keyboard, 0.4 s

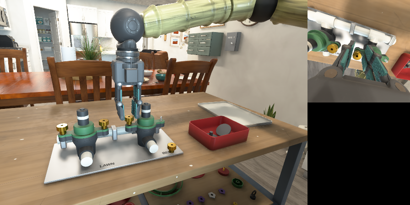R -70 186 482, 0 100 0, 93 0 36, 31. Camera 1105, 1 31 95, 100 -4 0

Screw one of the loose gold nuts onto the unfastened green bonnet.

> a7 r1 s9 q45
